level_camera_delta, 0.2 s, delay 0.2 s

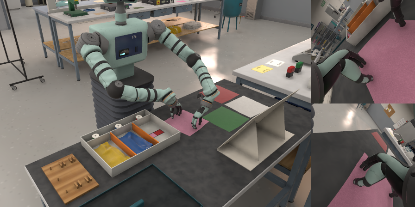R 115 843 1328, 0 100 0, 67 0 75, 35, tips 12 15 105, 18 61 105, 3 64 106. L 230 844 1222, 0 100 0, 67 0 74, 35, tips 13 -14 105, 18 -63 105, 3 -61 105. Base. Camera 856, 0 50 87, 100 0 0

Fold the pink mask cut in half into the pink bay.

R500503499500500500471t502522495i499488497m500492498 L500505500500500500475t501479495i500512498m500505499 B500500500
